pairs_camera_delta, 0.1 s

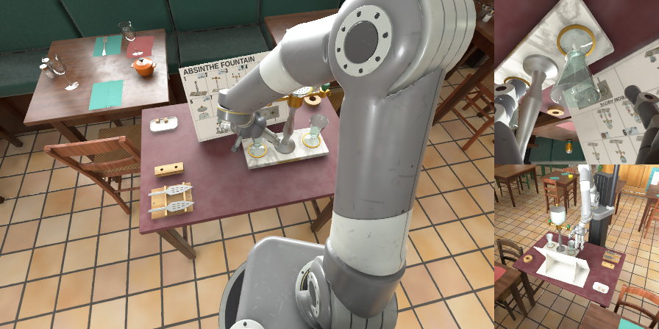R 32 -115 862, 22 12 97, -86 -44 25, 134, tips 0 -80 176, 30 125 156, 0 77 178, -30 124 157. Base. Camera 1585, 0 -51 -86

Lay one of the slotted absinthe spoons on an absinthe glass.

position x=-5 y=-3 z=-27 rotation rx=-0.1 ry=+0.1 rz=+0.1 grip=-18 thumb thumb_x=+0 thumb_y=+8 thumb_z=+0 index index_x=+0 index_y=+0 index_z=+0 middle middle_x=+0 middle_y=-12 middle_z=+0 ring ring_x=+0 ring_y=+0 ring_z=+0 | base forward=+0 left=+0 turn_left=+0.0
